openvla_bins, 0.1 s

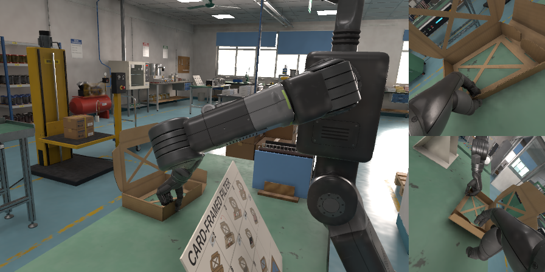R -35 102 1244, -9 98 15, -51 9 -86, 60, tips 15 10 125, 23 84 126, 6 84 125, -10 40 66, -21 39 60. L -103 253 1014, 16 95 26, 88 -2 -47, 0, tips 13 -39 124, 21 -49 124, 7 -50 123, -10 -43 56, -22 -41 51. Base. Camera 502, 4 -97 -23

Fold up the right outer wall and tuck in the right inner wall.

129 128 130 128 128 128 159 128 128 128 128 128 128 128 128 128 128 128 128 128 128 128 128 128 128 128 128 128 0 128 128 128 128 128 128 128 128 128 128 128 128 128 128 128 128 128 128
